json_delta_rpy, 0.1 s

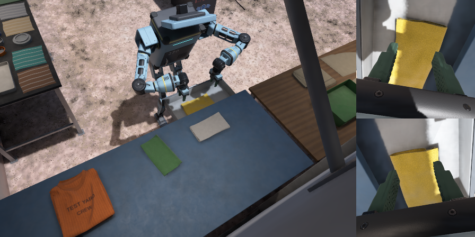R 409 -139 890, 0 4 -100, -100 0 0, 50. L 406 164 895, 1 0 -100, 100 0 1, 50. Base. Camera 1355 -827 2323, -46 32 -83, 50 86 6

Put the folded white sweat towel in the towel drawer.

{"right": {"position": {"x": 4.9, "y": -14.3, "z": -1.7}, "rotation": {"roll": 1.9, "pitch": -0.1, "yaw": 0.0}}, "left": {"position": {"x": 3.4, "y": 10.0, "z": 1.0}}}
